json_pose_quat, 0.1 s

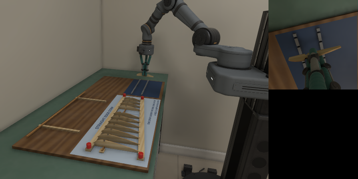R 507 -353 875, 1 0 -100, -87 -50 0, 7. Base. Camera 331 941 1224, 18 -92 -34, -98 -20 4
{"arm": {"position": [0.507, -0.353, 0.875], "rotation": [0.001, -0.866, 0.500, -0.004], "gripper": 0.007}, "base": [0.000, 0.000, 0.000]}

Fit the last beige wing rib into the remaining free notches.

{"arm": {"position": [0.507, -0.298, 0.876], "rotation": [0.001, -0.866, 0.500, -0.001], "gripper": 0.005}}
